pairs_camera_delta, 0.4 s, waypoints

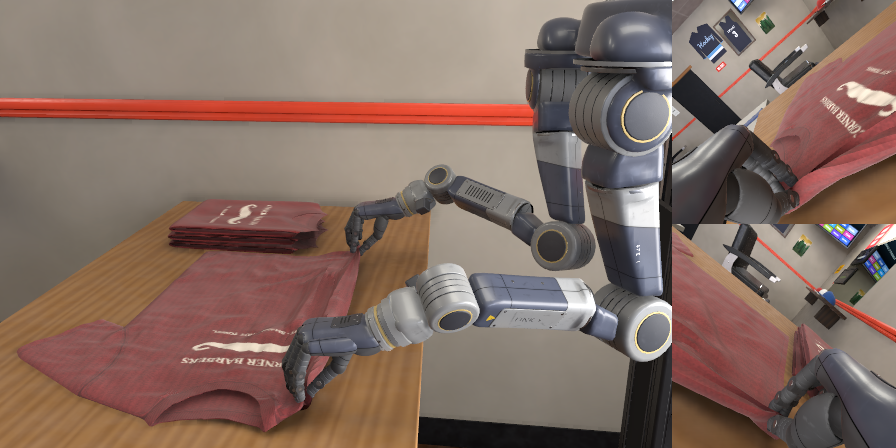R 45 51 1502, -39 87 31, -91 -42 2, 1, tips 16 35 125, 22 51 126, 9 51 126, -13 48 122, -28 49 109. L -43 221 926, -39 87 30, 91 42 -2, 1, tips 15 -37 125, 21 -54 127, 1 -51 126, -13 -47 121, -28 -49 109. Base. Camera 1309, 0 -96 -28

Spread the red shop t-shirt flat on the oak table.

R: position x=+19 y=+11 z=+1 rotation rx=+0.0 ry=-0.6 rz=+1.0 grip=-1 thumb thumb_x=+4 thumb_y=+38 thumb_z=-20 index index_x=-3 index_y=-22 index_z=-11 middle middle_x=-4 middle_y=-11 middle_z=-7 ring ring_x=+0 ring_y=-1 ring_z=+0 little little_x=+0 little_y=+0 little_z=+0 | L: position x=+18 y=+12 z=+0 rotation rx=+0.5 ry=-0.3 rz=+1.0 grip=-1 thumb thumb_x=+5 thumb_y=-37 thumb_z=-19 index index_x=-3 index_y=+23 index_z=-11 middle middle_x=+3 middle_y=+10 middle_z=-6 ring ring_x=+0 ring_y=+0 ring_z=+0 little little_x=+0 little_y=+0 little_z=+0 | base forward=+0 left=+0 turn_left=+0.0
